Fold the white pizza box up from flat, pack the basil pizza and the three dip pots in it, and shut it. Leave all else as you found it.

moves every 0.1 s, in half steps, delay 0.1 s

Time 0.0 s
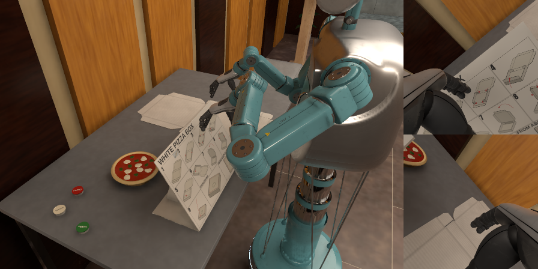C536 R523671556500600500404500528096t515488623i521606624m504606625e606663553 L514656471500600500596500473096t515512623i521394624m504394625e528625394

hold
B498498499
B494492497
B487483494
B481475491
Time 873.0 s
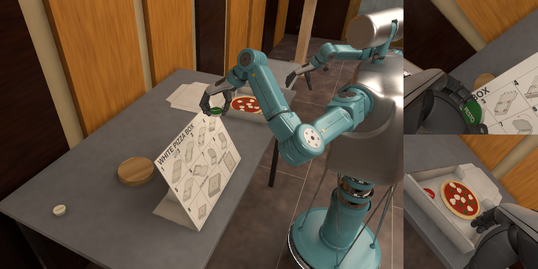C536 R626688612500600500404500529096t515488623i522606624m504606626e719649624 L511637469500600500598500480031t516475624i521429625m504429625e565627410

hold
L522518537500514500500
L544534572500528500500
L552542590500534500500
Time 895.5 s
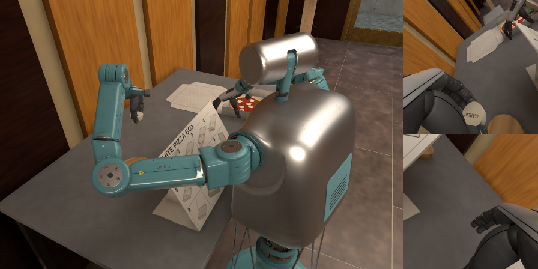C536 R526688547500600500404500529096t515488623i522606624m504606626e619649559 L444638466500600500497500400032t515476624i521429625m504428625e444631384

B500494502
L500500502 B500487504
B500481505
B500474506
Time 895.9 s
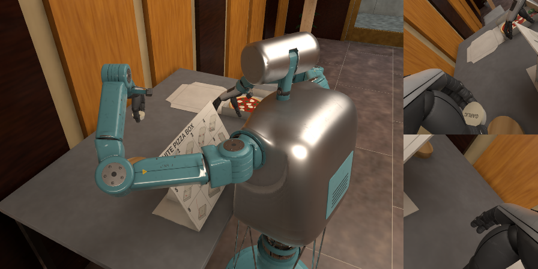C536 R528688550500600500404500528096t515488623i522606624m504606626e621649564 L446638468500600500498500400032t515476624i521429625m504428625e448631387

B500468508
B500462510
B500457512
B500452513
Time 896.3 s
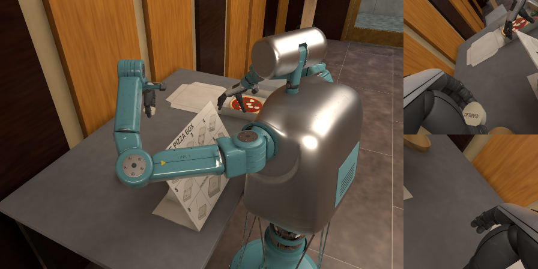C536 R534688559500600500403500526096t515488623i522606624m504606626e626649573 L455638475500600500500500400032t515476624i521429625m504428625e456632393

B500447514
B500443515
B501439516
B501436517
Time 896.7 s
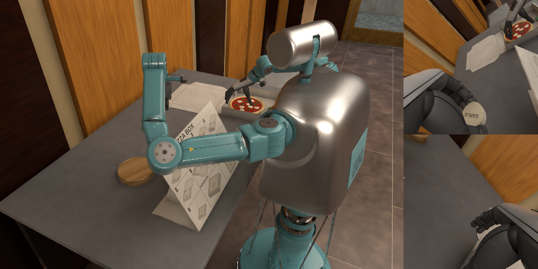C536 R546688578500600500402500521096t515488623i522606624m504606626e638649598 L471638490500600500505500400032t515476624i521429625m504428625e478632409

B501433518
B500431519
B500430519
B501429519
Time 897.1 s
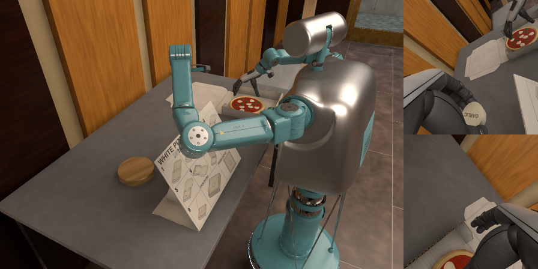C536 R557688599500600500401500515096t515488623i522606624m504606626e648649625 L488638507500600500511500401032t515476624i521429625m504428625e500632427

B501428519
B501429519
B501430518
Lt502490498i500509498 B501431518
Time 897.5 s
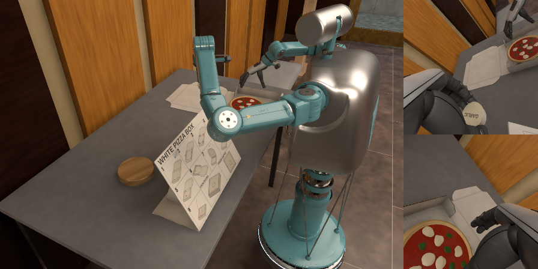C536 R567688619500600500400500510096t515488623i522606624m504606626e655649646 L502638524500600500516500401032t515476624i521429625m504428625e515632441

B500433518
B500436517
B500440516
B501444515
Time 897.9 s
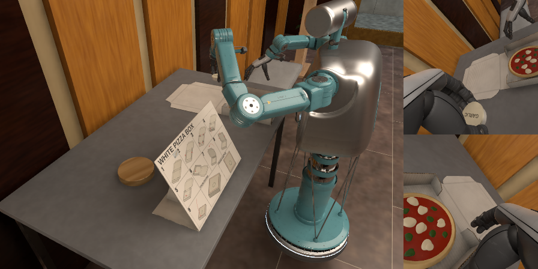C536 R576688641500600500400500505096t515488623i522606624m504606626e662649673 L516638542500600500522500402032t516476624i521429625m504428625e534632461

B501448514
B500453513
B500458511
B500463510
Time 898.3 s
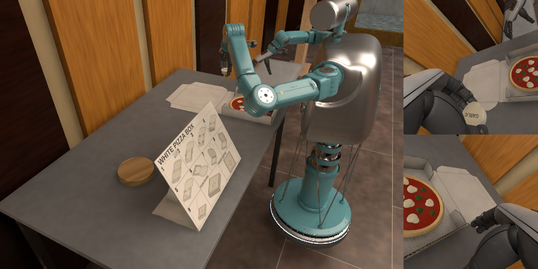C536 R581688657500600500400500500096t515488623i522606624m504606626e667649694 L526638556500600500526500403032t516476624i521429625m504428625e548632477

B500469508
B500475506
B500482505
B500489504
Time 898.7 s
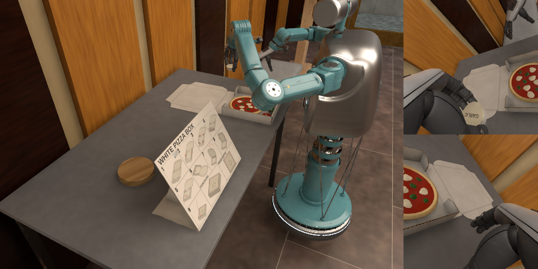C536 R585688668500600500400500498096t515488623i522606624m504606626e670649709 L532638566500600500528500404032t516476624i521429625m504428625e557631488

B500495502
hold
hold
hold
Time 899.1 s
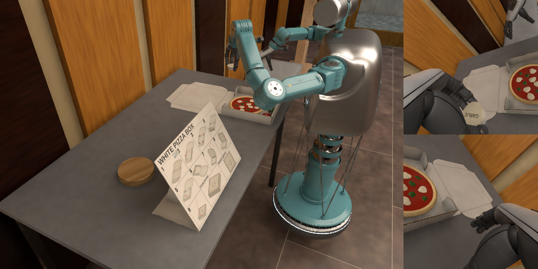C536 R585688668500600500400500498096t515488623i522606624m504606626e670649710 L532638566500600500528500404032t516476624i521429625m504428625e558631489

hold
L527526523500508500500
L554554545500516500500
L565566557500520500500
L565564557500522500500
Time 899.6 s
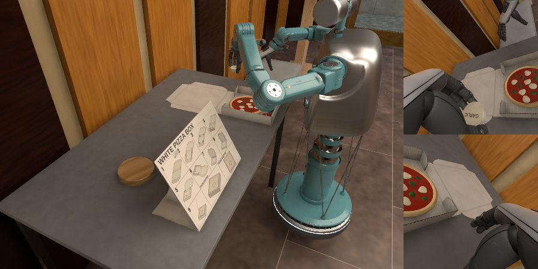C536 R585688668500600500400500498096t515488623i522606624m504606626e670649710 L538644571500600500523500403032t516476624i521429625m504428625e558634489

L565562555500522500500
L567564555500520498500
L567564555502520498500
L565564555502520500500
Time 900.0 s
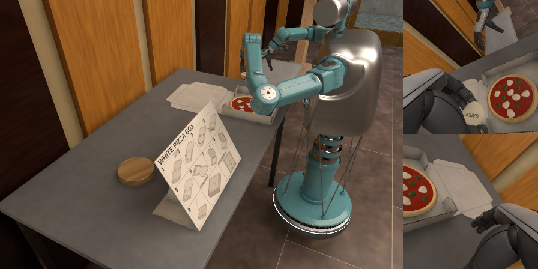C536 R585688669500600500400500498096t515488623i522606624m504606626e670649710 L553659584500600499506499400032t516476624i521429625m504428625e555643497

L565564555500522500500
L565564555500522500500
L565564555500520500500e492532550
L565562555502520500500
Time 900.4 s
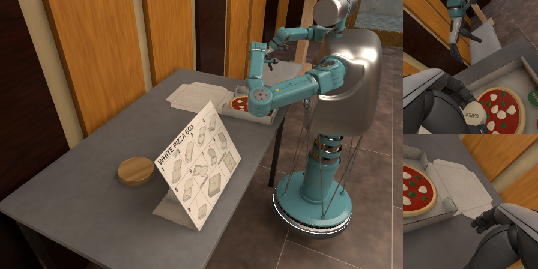C536 R585688669500600500400500498096t515488623i522606624m504606626e670649710 L565671595500600499492499400032t516476624i521429625m504428625e553649505

L565562555502520500500
L565564555500520500500
L565564555500520500500
L565564553502520500500
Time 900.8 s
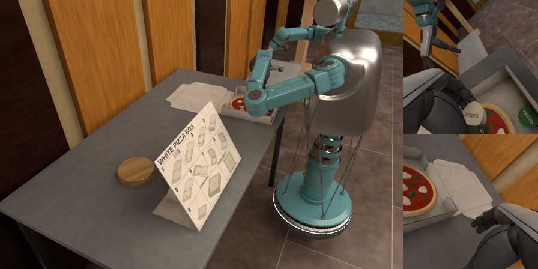C536 R585688669500600500400500498096t515488623i522606624m504606626e670649710 L581687608500600499475499403032t516476624i521429625m504428625e554659521

L560564549502520500500
L554564545500518500500
L540568534500512500500
L525568523502508500500
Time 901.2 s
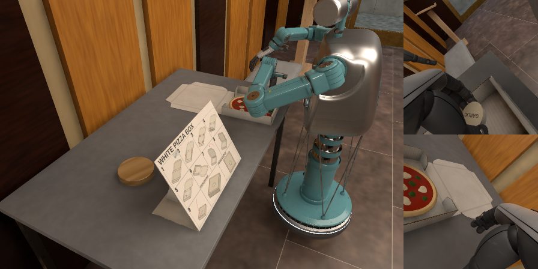C536 R585688669500600500400500498096t515488623i522606624m504606626e670649710 L593700618500600499462499407032t516476624i521429625m504428625e558667532

L512562509
L504554504
L500544500500500500500
L500534500
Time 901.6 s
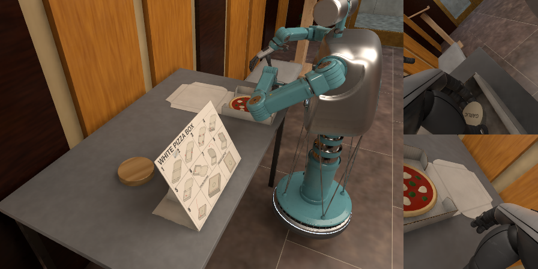C536 R585688669500600500400500498096t515488623i522606624m504606626e670649710 L596713621500600500460500408032t516476624i521429625m504428625e561673532

L500518500
L500506500t500492499i499506499
Lt500497500i500502500m500501500
Lt500501500i500499500m500499500
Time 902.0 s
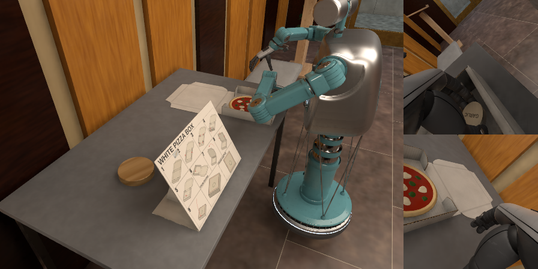C536 R585688669500600500400500498096t515488623i522606624m504606626e670649710 L596717621500600500460500408033t515476624i521429625m504428625e562674532

Li500499500m500498500
Lt500501500i500498500m500497500
Lt500501500i500498500
hold
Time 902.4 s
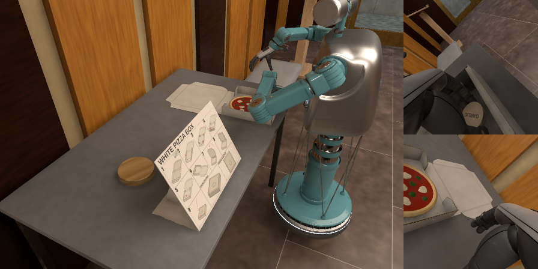C536 R585688669500600500400500498096t515488623i522606624m504606626e670649710 L596717620500600500460500408037t515478624i521427625m504426625e562674531

Lt500501500m500498500
Lt500502500i500499500m500497500
L500500500t500505500i500497500m500494500
Li500497500m500494500
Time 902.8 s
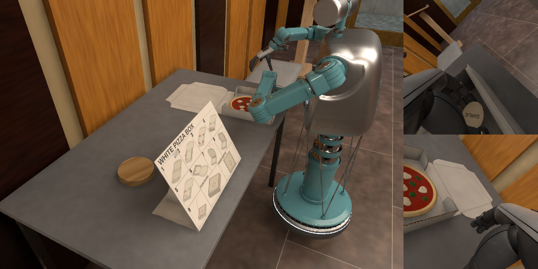C536 R585688669500600500400500498096t515488623i522606624m504606626e670649710 L596717620500600500460500408039t515479624i521426625m504425625e562674531

Lt500504500m500494500
hold
Li500499500
Lt500503500i500497500m500495500
Lt500503500
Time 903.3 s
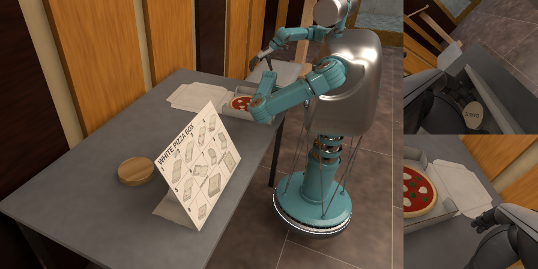C536 R585688669500600500400500498096t515488623i522606624m504606626e670649710 L596717620500600500460500408048t515484624i521423625m504419625e562674531

Lt500503500i500497500m501496501
hold
Lt500504500i500496500m501496500
Lt500503500i500497500m500497500
hold
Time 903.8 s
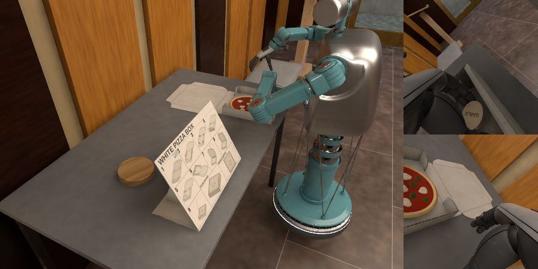C536 R585688669500600500400500498096t515488623i522606624m504606626e670649710 L596717620500600500460500408057t515488624i521418625m505414626e562674531

hold
Lm499500500
hold
Lm500501500
L500496500
L500478500m500502499
L498462494i500501500m500503500
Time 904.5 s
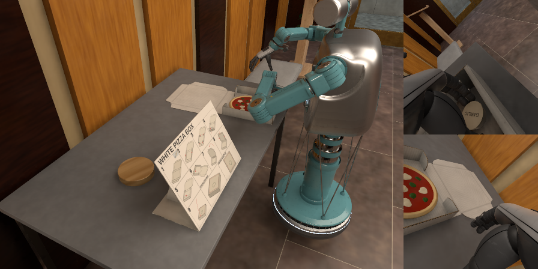C536 R585688669500600500400500498096t515488623i522606624m504606626e670649710 L596715620500600500460500408059t515490624i521417625m504414625e561674532

L491464472t500497500i500502500m500501500
L483478449t501493500i500505500m500501500
L483492431500498500500t500499500i500501500
L483504431t500496500i500503500m500503500
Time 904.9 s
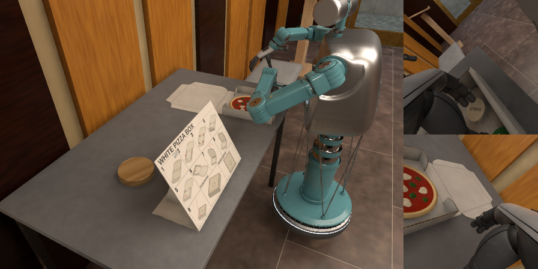C536 R585688669500600500400500498096t515488623i522606624m504606626e670649710 L593710611500600500461500408053t515485624i521420625m504415625e559671522

L488516451t500503500i500498500m500503500
L493524474t500502500i500499500
L498530492
L498530498
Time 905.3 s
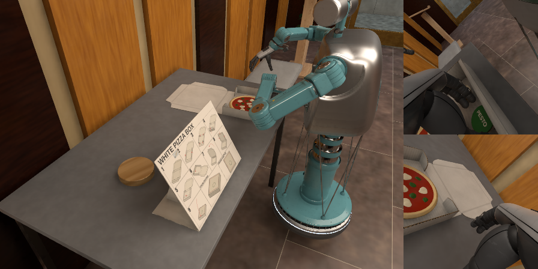C536 R585688669500600500400500498096t515488623i522606624m504606626e670649710 L591714604500600500461500408054t515487624i521419625m504418625e561671514

L500520500
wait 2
Lt500497500i500503500m500503500
Li500502500m500501500
Lt500492500i500505500m500502500
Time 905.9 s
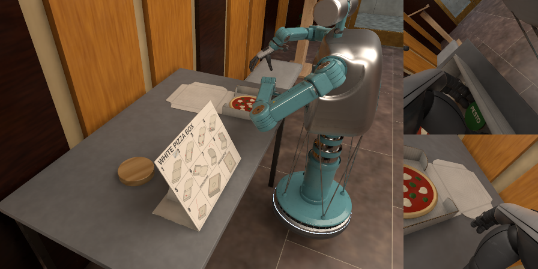C536 R585688669500600500400500498096t515488623i522606624m504606626e670649710 L591717604500600500461500408052t515487624i521420625m504419625e561672513

Lt500499500i500501500
Lt500496500i500503500m500503500
Lt500499500m500502500
Lt500499500m500501500
Lt500495499i500504499m500502499
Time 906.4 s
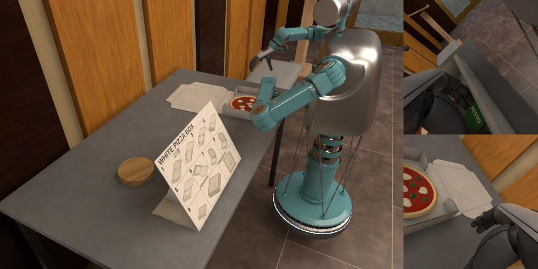C536 R585688669500600500400500498096t515488623i522606624m504606626e670649710 L591717604500600500461500408044t515482624i521424625m504422625e561672513

Lt500497500i500503500m500505500
hold
Lt500501500i500499500m500499500
Lt500497500i500502500m500498500
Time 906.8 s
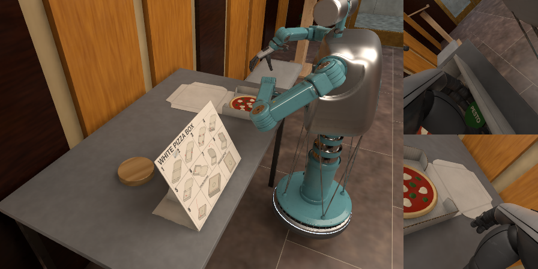C536 R585688669500600500400500498096t515488623i522606624m504606626e670649710 L591717604500600500461500408039t515480624i521426625m504426625e561672513

Lt500493499i500505499m500499500
Lt501490498i500507499m500502499
hold
Lt501491499i499507499m500503500
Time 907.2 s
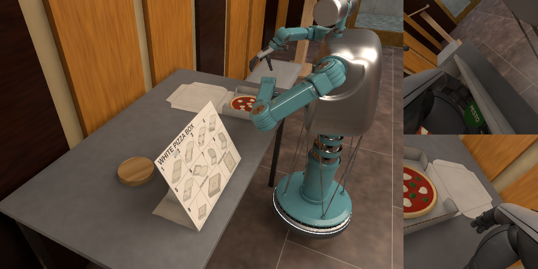C536 R585688669500600500400500498096t515488623i522606624m504606626e670649710 L591717604500600500461500408035t515476624i522427625m504426624e561672513

Li499508499
Lm500502500
Li500509499m500502500
L496500502t501491498m500502499
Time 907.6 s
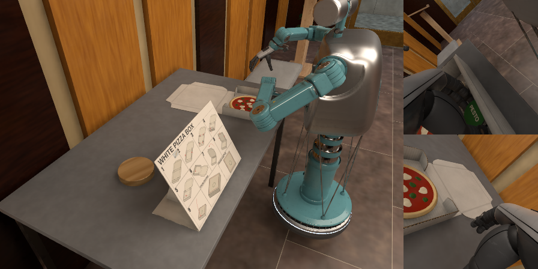C536 R585688669500600500400500498096t515488623i522606624m504606626e670649710 L591717604500600500461500408034t515476624i521427625m504428625e561672513

L494500502
L492500504
L492500504
hold
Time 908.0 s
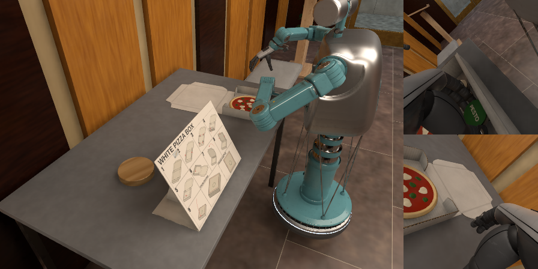C536 R585688669500600500400500498096t515488623i522606624m504606626e670649710 L590717605500600500461500408033t515476624i522427626m504429624e561672514

L498500500t501493499i499507499m500501500
Lt500498500i500502500
Lt500501500i500499500m500499500
Lt500501500i500499500m500498500
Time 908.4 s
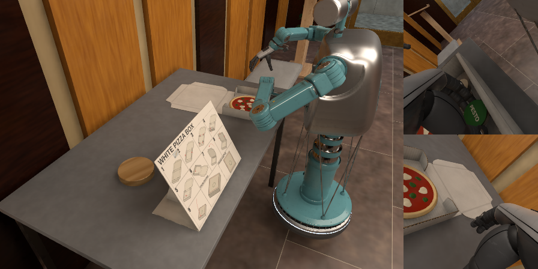C536 R585688669500600500400500498096t515488623i522606624m504606626e670649710 L589717605500600500461500408035t515477624i522426626m504429624e561672514

Lt500502500i500498500m500497500
Li500498500
Lm500499500
Lm500501500
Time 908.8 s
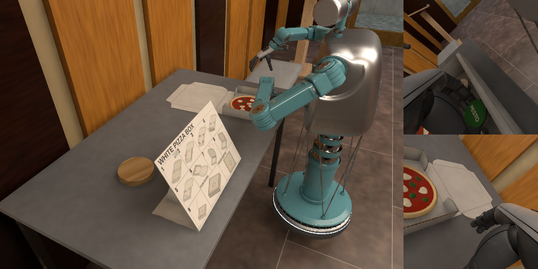C536 R585688669500600500400500498096t515488623i522606624m504606626e670649710 L589717605500600500461500408039t515479624i522424626m504426624e561672514

Lt500502500i500499500m500499500
Lt500505500i500498500m500497501
Lm500496501
hold
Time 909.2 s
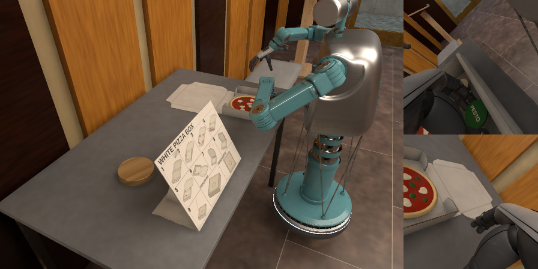C536 R585688669500600500400500498096t515488623i522606624m504606626e670649710 L589717605500600500461500408044t515482624i522422626m504424625e561672514

hold
Lm500499500
Lt500502500i499499499m500498500
Lt500504500i499497499m500497500
Lm500497500
Li500498500
hold
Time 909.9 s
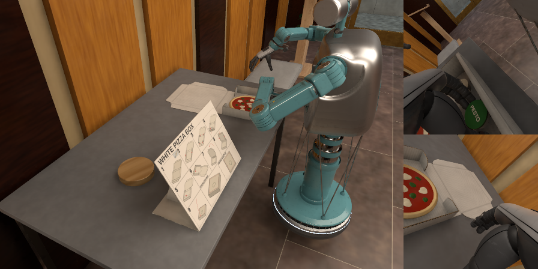C536 R585688669500600500400500498096t515488623i522606624m504606626e670649710 L589717605500600500461500408053t515487624i521419625m504419625e561672514

hold
R464506510495498512500t500502501i499498501m500498500 L500478500e490484502
R429512520487496525500t500504502i499496502m500497500 L500454502t501499500i500501500m500501500
R413516524485496529500t500505502i499494502m500499500 L495438510500498502500
R413514524485496531500t500508502i500492502m500499500 L487434523502498504500t500497500i500503500m500503500
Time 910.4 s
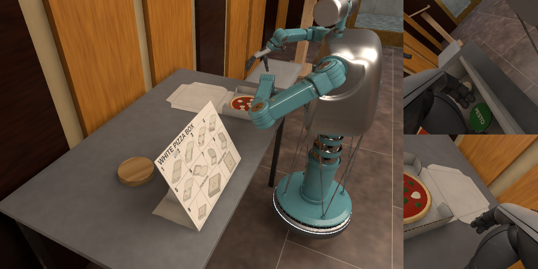C536 R577689670492600496400491496096t515490624i521605625m504605626e669651709 L589712605500600500461500408053t515487624i521419625m504419625e559669514

R413514526486494533500t500503500i500497500m500496500 L474446545504500508500t500495500m500501500
R411516526486494533500t500504500i500497500 L463468566505500514500t500498500m500502500
R411516526486496533500m500496500 L456484578507500518500t500498500i500501500
R413516524485496531500i500497500m500496500 L452492584507500518500t500493499i500505499m500504499
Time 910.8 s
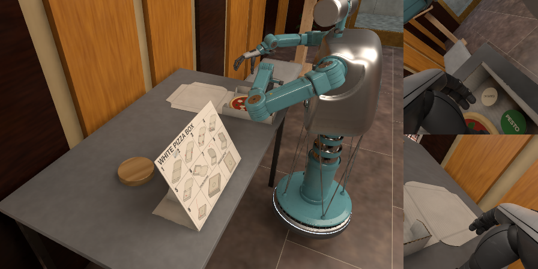C536 R558692675471594484405470494090t515495624i521598626m504601626e664658707 L584701614493600503462500408047t515484624i521422625m504421625e556664523

R415516522485496531500m500496500 L454494584509500518500t500497500i500504500m500504500
R417514522485496531500i500497500m500495500 L456496582509500518500t500495500m500502500
R419514524487498529500t500494499i500497500m500495500 L456496578509500518500t500499501i500501501m500502501
R421512524489498527500t500501500i500499500m500499500e439572437 L458496576507500518500t500498500i500501500m500501500
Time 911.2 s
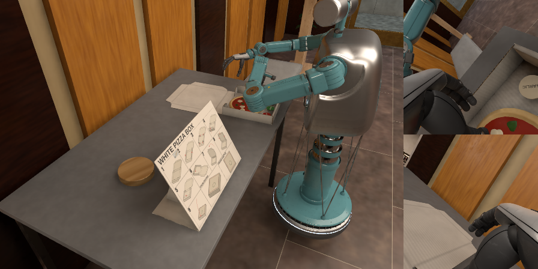C536 R537696680451582471415448496083t515497625i521595626m504596625e651665700 L572699634480598508461500408039t515479624i521426625m504425625e556661541

R425514524489498527500t500501500i500501500m500499500e430584413 L458496574507500518500t500492498i500505499m500503499
R429518524487498525500t500507500i500497500m500496500e417560410 L460496572509500516500t500498500i500504500m500504500
R433516519489498525500t500501500i500499500m500498500 L461496566509500516500t500496500m500502500
R456512508495498516500t500508501i500493500m500496500 L474498543t500503501i500499501m500500501
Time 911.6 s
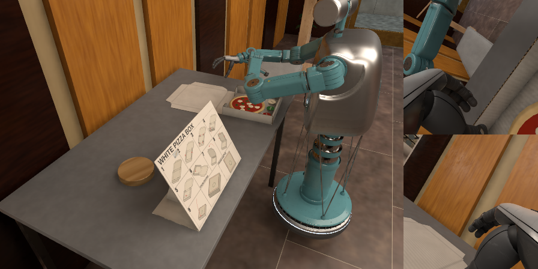C536 R521698684438569463426433500079t515499625i521593626m504593625e634678682 L563698650469594513461500408031t515475624i521430625m504428625e559659553

Rt500501500i500499500m500499500 L491500516t500499500i500501500m500501500
Rt500501499 L500500502502500502500t500502500
R500500500t500499499 Li500501500m500502500
Rt500501499
